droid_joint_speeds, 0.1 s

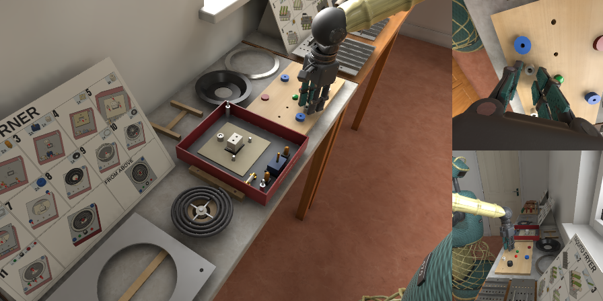R joints 155 58 19 126 -71 -66 -15, 567 -371 43, 0 0 -100, 86 -51 0, 29. Torso joints 464. Camera 355 396 664, 37 -57 -74, -83 -56 1

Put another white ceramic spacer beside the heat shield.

[-0.01, 0.00, -0.01, 0.00, -0.02, 0.01, 0.01, 0.74, 0.002]
